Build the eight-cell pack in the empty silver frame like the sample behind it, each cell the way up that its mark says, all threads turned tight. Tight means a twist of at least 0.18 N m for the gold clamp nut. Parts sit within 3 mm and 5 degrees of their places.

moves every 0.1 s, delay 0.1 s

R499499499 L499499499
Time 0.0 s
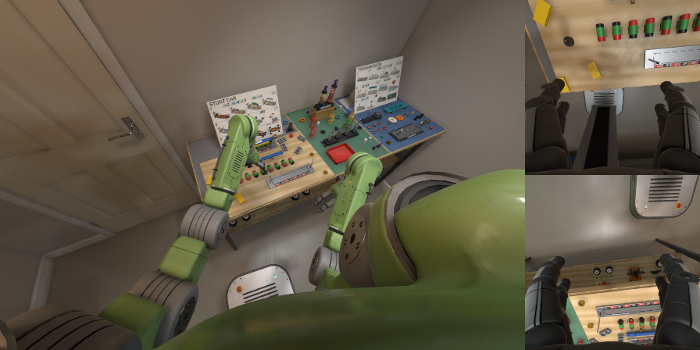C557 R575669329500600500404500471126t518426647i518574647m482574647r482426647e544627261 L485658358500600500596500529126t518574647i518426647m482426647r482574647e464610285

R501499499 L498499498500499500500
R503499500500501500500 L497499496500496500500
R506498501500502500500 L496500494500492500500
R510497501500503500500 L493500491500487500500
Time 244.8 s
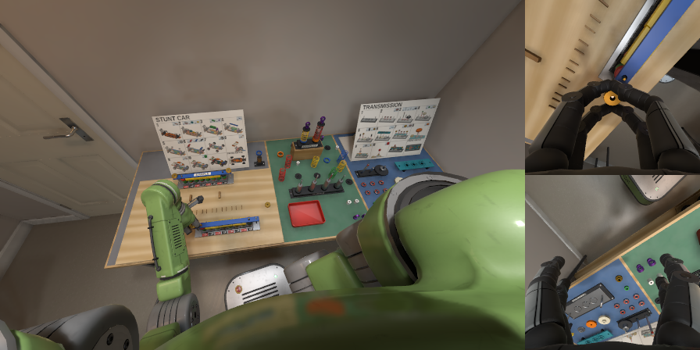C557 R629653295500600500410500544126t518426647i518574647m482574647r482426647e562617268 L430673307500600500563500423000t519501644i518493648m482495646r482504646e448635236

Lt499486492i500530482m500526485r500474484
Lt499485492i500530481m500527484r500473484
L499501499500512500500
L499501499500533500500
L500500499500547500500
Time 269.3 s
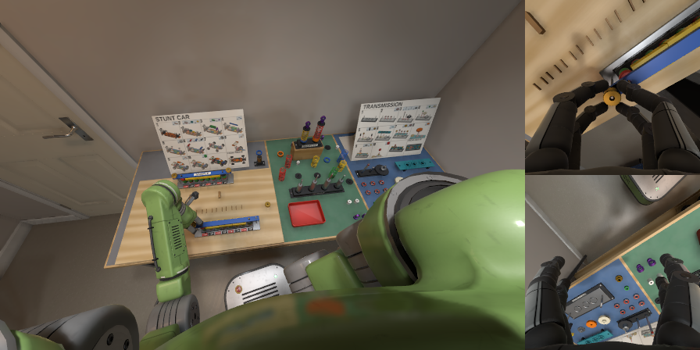C557 R629652295500600500410500544126t518426647i518574647m482574647r482426647e562617268 L430673307500600500586500450007t519512647i518488647m482487647r482512647e448635236

Lt500495500i500505500m500505500r500494500
Lt500495500i500505500m500505500r500495500
Li500505500m500505500
Lt500494498i500508497m500508497r500491497
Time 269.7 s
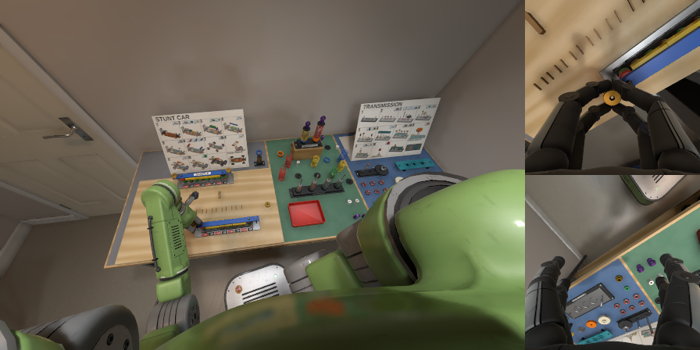C557 R629652295500600500410500544126t518426647i518574647m482574647r482426647e562617268 L430673307500600500586500449000t519506647i518492647m482492647r482507648e448635236

L500500499t500484492i500522488m500522489r500477488
Lt500477486i500532479m500532480r500467479
Lt499476485i500535477m500534477r500465476
Lt499476485i500535476m500534477r500465475
Li500536476m500534476
L500499499500512500500
L500499499500533500500t500476485
L500499499500547500500r500465475
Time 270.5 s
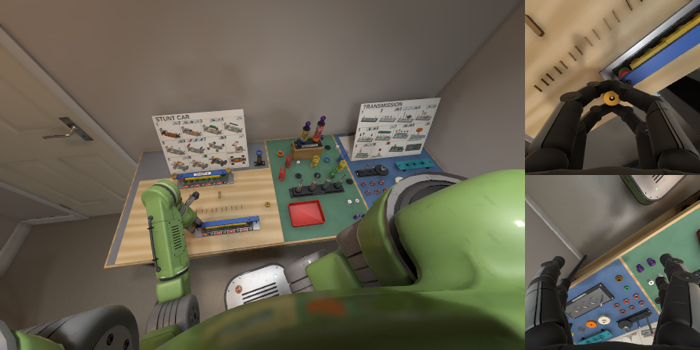C557 R629652295500600500410500544126t518426647i518574647m482574647r482426647e562617268 L430673306500600500582500443000t519503646i518494646m482495646r482504647e448634236

L500499499500551500500t500479487i500533479m500531480r500468478
L500499499500552500500t499476485i500536476m500534477r500465475
L500499499500552500500
Re500501500 L500499499500552500500m500534476e501489497
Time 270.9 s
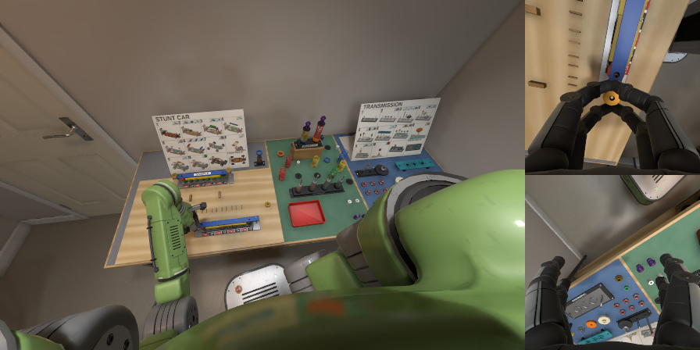C557 R629652295500600500410500544126t518426647i518574647m482574647r482426647e563617268 L430673306500600500522500402000t519503646i518494646m482495646r482504647e449631235

L500499499500552500500
L500499499500552500500
L500499499500552500500
L500499499500552500500
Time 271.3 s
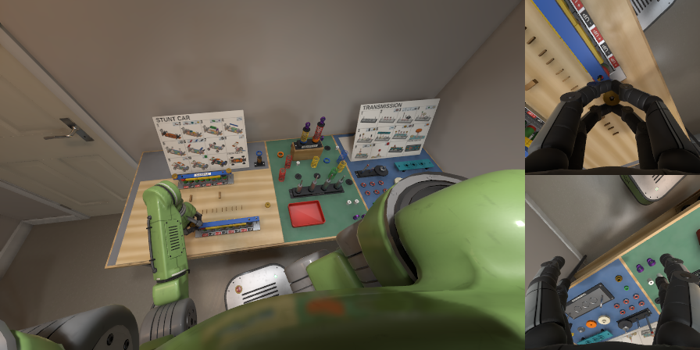C557 R629654295500600500410500544126t518426647i518574647m482574647r482426647e563618268 L430674306500600500446500416000t519503646i518494646m482495646r482504647e449628234

L500499499501551500500
L500499499501552499500
L500499499500552500500
L501499499500552500500
